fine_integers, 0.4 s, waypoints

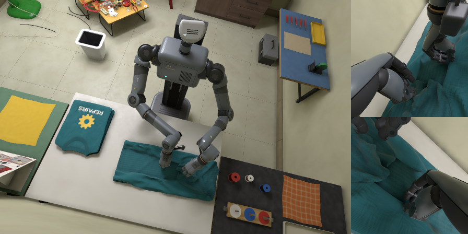R 609 83 31, -20 0 -98, 98 3 -20, 7, tips 17 36 122, 25 59 125, 6 60 124, -14 61 121. L 635 214 112, 6 -4 -100, -78 62 -7, 11, tips 17 -33 123, 25 -61 124, 6 -60 125, -14 -61 121. Base. Camera 850 31 1324, -40 2 -92, -24 96 13
60948,8305,3061,-20779,-21470,2172,721,1703,3576,12238,2461,5942,12497,560,5952,12392,-1380,6085,12145,63492,21424,11160,-13538,27859,-928,1073,1654,-3316,12330,2474,-6062,12425,560,-6016,12466,-1381,-6083,12093,0,0,0

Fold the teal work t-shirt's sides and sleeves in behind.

60950,8309,3069,-20781,-21473,2171,2879,1700,2403,12351,2563,6909,12454,560,6952,12392,-1480,6885,12145,63487,21423,11160,-13539,27859,-927,1074,1722,-3365,12281,2456,-6071,12424,560,-6082,12427,-1425,-6072,12096,22,0,1
